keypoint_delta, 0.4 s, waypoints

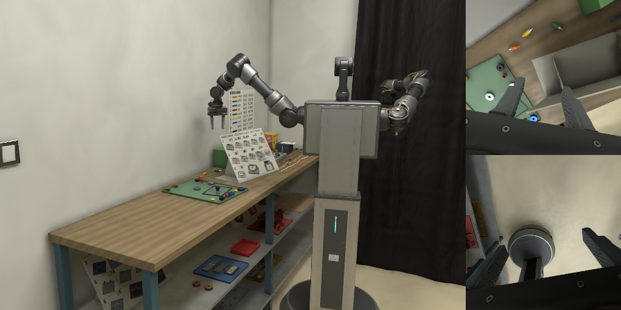R 947 355 2357, 0 100 0, 96 0 -27, 110. L -91 309 2288, 1 100 1, 95 -1 32, 54. Base. Camera 612, 0 20 98, 100 0 0

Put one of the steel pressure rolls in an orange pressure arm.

R501500500 L446519394499501496497500503 B500500500
